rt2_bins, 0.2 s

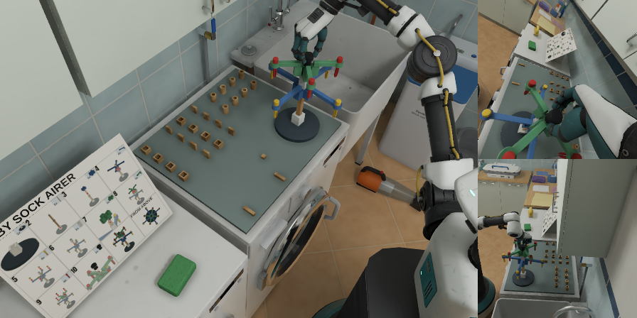R 386 -615 1166, 0 0 -100, 81 58 0, 29, tips 15 24 125, 24 68 125, 7 68 126, -10 40 66, -22 39 59. Base. Camera 463 367 1901, 8 -61 -79, -99 -13 0

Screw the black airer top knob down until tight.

0 128 128 128 127 128 118 219 128 133 127 128 128 128 128 126 127 128 128 128 128 128 128 128 128 128
